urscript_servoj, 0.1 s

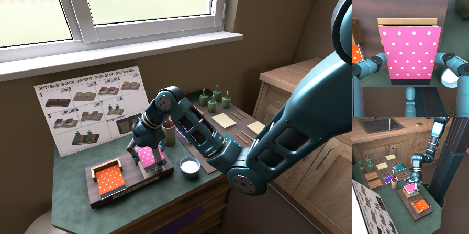R joints -47 8 118 21 -91 153, 308 301 87, 0 0 -100, -17 -99 0, 85, tips 0 -52 153, 46 27 153, -41 23 152. Torso joints 692. Base. Camera -103 266 551, 80 -10 -59, -14 -99 -2
servoj([-0.8213, 0.1443, 2.0508, 0.3608, -1.5838, 2.6775])
rq_move(109)
set_thumb([0.000, -0.052, 0.153])
set_index([0.046, 0.027, 0.153])
set_middle([-0.041, 0.023, 0.152])
set_torso([0.692])
set_base([0.000, 0.000, 0.0000])

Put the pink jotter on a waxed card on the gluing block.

servoj([-0.8360, 0.1177, 1.9961, 0.3479, -1.5000, 2.6676])
rq_move(140)
set_thumb([0.000, -0.044, 0.152])
set_index([0.035, 0.021, 0.152])
set_middle([-0.034, 0.020, 0.151])
set_base([0.000, 0.000, -0.0005])
